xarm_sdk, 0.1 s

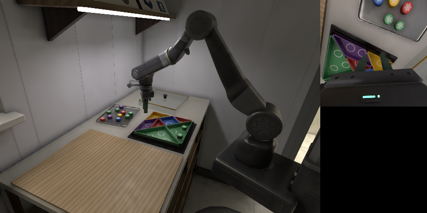R 631 107 92, 0 0 -100, 83 -56 0, 40. Base. Camera -76 727 548, 63 -66 -42, -71 -71 6
arm.set_servo_cartesian([630.6, 107.2, 91.6, -179.8, 0.1, 56.0])
arm.set_gripper_position(308)
base.move(0.0, 0.0, 0.0)

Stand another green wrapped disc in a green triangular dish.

arm.set_servo_cartesian([683.2, 132.7, 88.9, -179.7, 0.1, 64.0])
base.move(-0.2, -0.2, 0.0)
